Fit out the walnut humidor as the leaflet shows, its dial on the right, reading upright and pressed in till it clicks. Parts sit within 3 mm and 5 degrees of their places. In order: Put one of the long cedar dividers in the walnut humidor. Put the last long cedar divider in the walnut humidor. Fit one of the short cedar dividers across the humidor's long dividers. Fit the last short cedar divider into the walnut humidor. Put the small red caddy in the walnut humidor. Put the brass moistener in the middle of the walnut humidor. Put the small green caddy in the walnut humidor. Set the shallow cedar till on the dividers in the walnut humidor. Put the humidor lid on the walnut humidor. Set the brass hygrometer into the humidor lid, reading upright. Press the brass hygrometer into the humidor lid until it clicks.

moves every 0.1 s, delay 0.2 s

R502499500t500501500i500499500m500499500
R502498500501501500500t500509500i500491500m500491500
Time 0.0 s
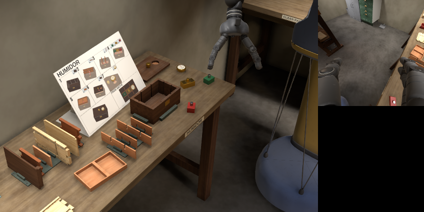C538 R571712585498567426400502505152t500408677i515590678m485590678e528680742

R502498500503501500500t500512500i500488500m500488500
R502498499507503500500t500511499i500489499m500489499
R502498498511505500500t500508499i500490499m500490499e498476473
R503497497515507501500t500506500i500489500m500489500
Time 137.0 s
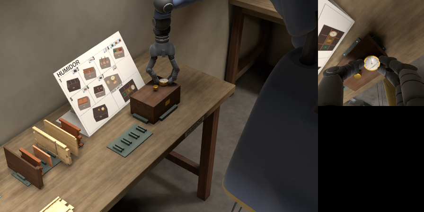C538 R504762633502598483599500511036t500470676i515530678m485529678e605645662

R500500496508500501500
R500500496509500501500
R500500495509500501500e493492496
R500500496508500501500
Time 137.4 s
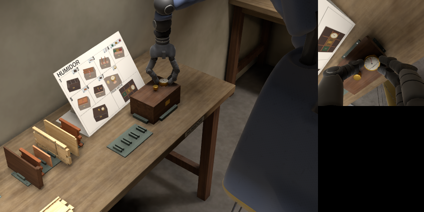C538 R504762632501600491599500511036t500471676i515530678m485529678e604644661

R500500496
hold
hold
hold
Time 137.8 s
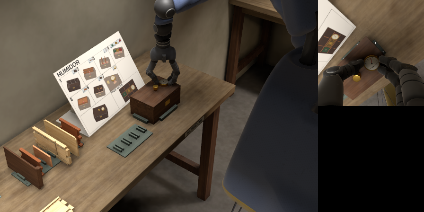C538 R504763631500600500599500511036t500471676i515530678m485529678e602641659

hold
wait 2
R500499498t500510498i500491498m500492498
Rt500499500i500499500m500499500
Rt500499500i500501500m500501500
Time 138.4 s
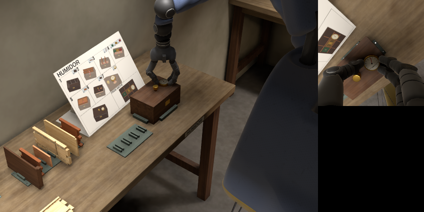C538 R504763631500600500599500511037t500470676i515530678m485529678e602641659

Rt500498500i500503500m500503500
Rt500497500i500504500m500504500
Rt500495500i500505500m500506500
Rt500495500
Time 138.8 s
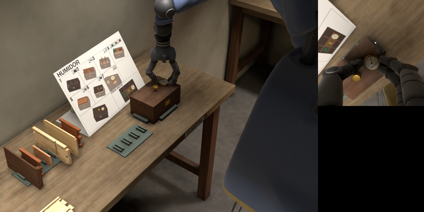C538 R504763631500600500599500511042t500468676i515533678m485531678e602641659

hold
hold
hold
R500496499
R500493499
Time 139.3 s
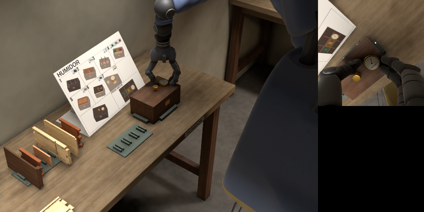C538 R504763631500600500599500511052t500462677i515537678m485537678e602641659

R497488498
R492485497
R486487497501500500500
R482494497
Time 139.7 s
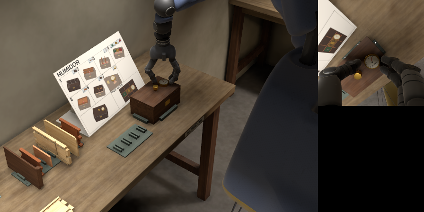C538 R503760631500600499599500511052t500462677i515537678m485537678e602640659

R483500497
R490504498
R496504499
hold
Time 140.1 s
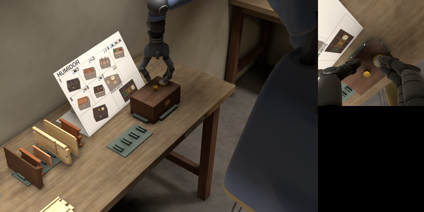C538 R496759631500600500599500511052t500462677i515537678m485537678e596639657

hold
hold
hold
hold
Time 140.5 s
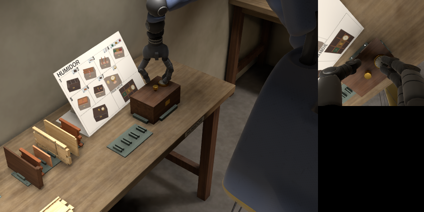C538 R496760631500600500599500511052t500462677i515537678m485537678e595640657

hold
R500500498
R500502498
R500504498
R500505499
R500507499
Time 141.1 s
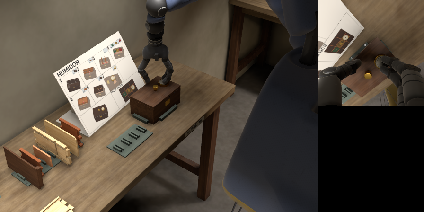C538 R496760631500600500599500511052t500462677i515537678m485537678e595640657

R500509499
R500511499
R500512498i500500501
R500514498
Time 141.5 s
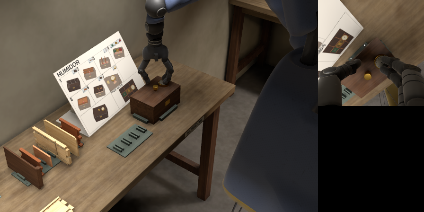C538 R496761631502600500599498511052t500462677i515536677m485536677e594640657

R500516498m500501502
R500519498
R499499499500500500500i500500503m500501503
R500499499500500502500
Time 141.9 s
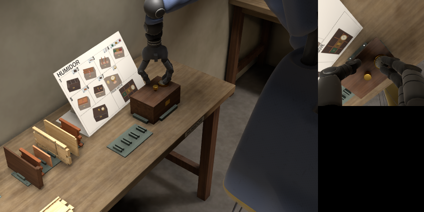C538 R496761631503600501599497511052t500462677i515536676m485536676e592641656

Ri500501502
Ri500500501
Ri500501500
Rm500501500
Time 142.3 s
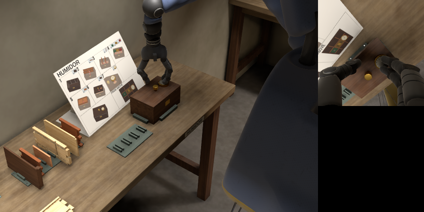C538 R496761631504600501599496511051t500462677i515536679m485536679e592640656

R500501498500500502500t500499500i500504500m500503500
R500498498499500503500t500490500i500514500m500513500
R501494498t500488500i500517500m500517500
R502485498500500502500i500517499m500517500e507487498
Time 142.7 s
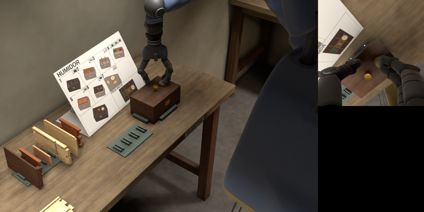C538 R496761631502600501599498511052t500462677i515536678m485536678e593640656

R502475497501500502500t500496500i500506500m500506500e507471492
R507465493504500506500i500499500m500498500e520469495
R513461489507500510500i500496500e536476501
R519463487509500514500e546483505
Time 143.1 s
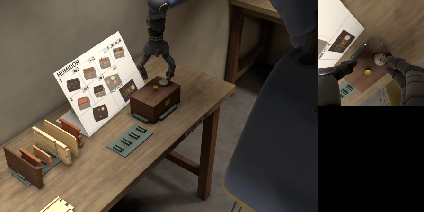C538 R496754630499600501599501511079t500451677i515552678m485552678e596634655

R520468486509500515500i500498500m500498500
R517473487508500514500
R513480489506500511500
R508486492504500507500
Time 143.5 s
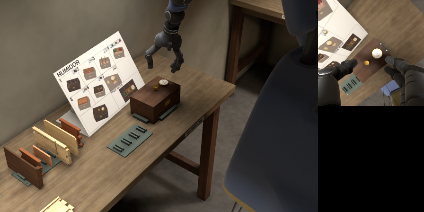C538 R504739625479597513597520513076t500451677i515549678m485549678e613625656

R505491494503501504500
R503495496502500502500
hold
hold
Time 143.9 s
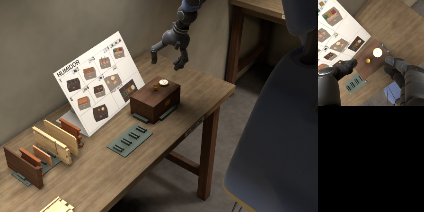C538 R507734623469593519595528513075t500451677i515548678m485548678e622623657

hold
hold
hold
hold
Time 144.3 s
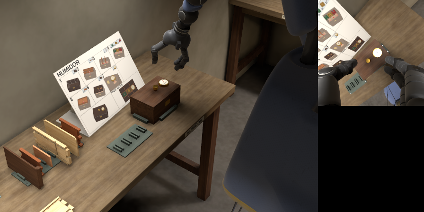C538 R507734623469593519595529514075t500451677i515548678m485548678e623623657

hold
hold
hold
hold
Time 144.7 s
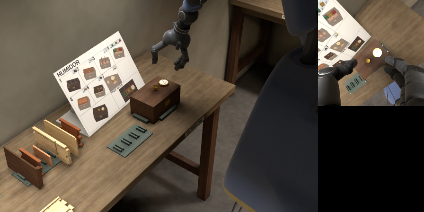C538 R507734623469593519595529514075t500451677i515548678m485548678e623623657

hold
hold
hold
hold
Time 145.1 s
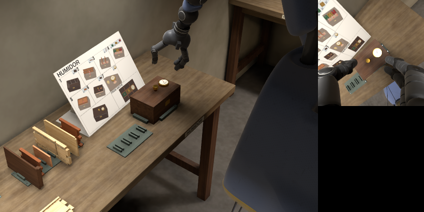C538 R507734623469593519595529514075t500451677i515548678m485548678e623623657

done
